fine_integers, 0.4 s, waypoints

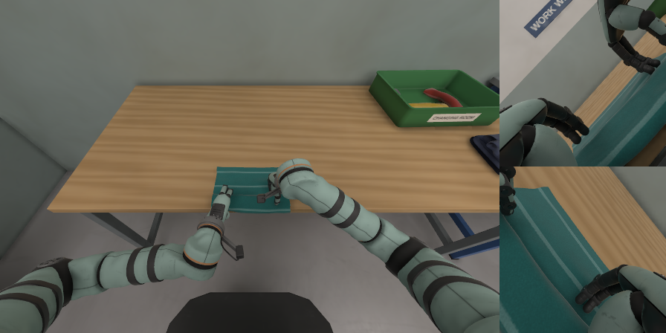R 448 -77 21, -14 -2 -99, 98 14 -14, 40, tips 13 13 104, 18 66 105, 4 65 105. L 422 66 20, 54 -7 -84, -83 11 -54, 48, tips 12 -9 105, 18 -70 105, 3 -70 105. Base. Head 0 43. Camera 152 0 541, 62 0 -78, 0 -100 0
44799,-7677,2115,-19898,-23055,1575,4035,1292,1270,10437,1795,6586,10517,361,6544,10496,42228,6605,1995,-17795,20330,-5949,4827,1242,-878,10461,1810,-6970,10501,326,-6960,10497,0,0,0,-6,7516

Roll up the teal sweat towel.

44788,-7690,2120,-19897,-23056,1572,4055,1303,1198,10388,1791,6582,10519,364,6549,10492,42885,6640,3248,-17793,20320,-5959,4849,1261,-862,10460,1807,-6985,10502,330,-6974,10501,-17,-2,-1,-12,7515
